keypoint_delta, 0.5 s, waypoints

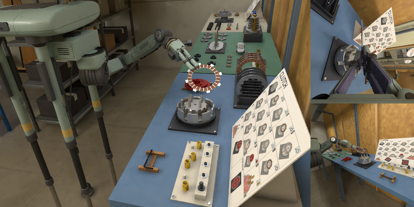R 137 410 1048, 49 41 -76, -8 -85 -52, 2. Base. Camera 605, -4 49 87, 100 8 0

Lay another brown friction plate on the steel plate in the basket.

R462580450491437465496440483 B500500500
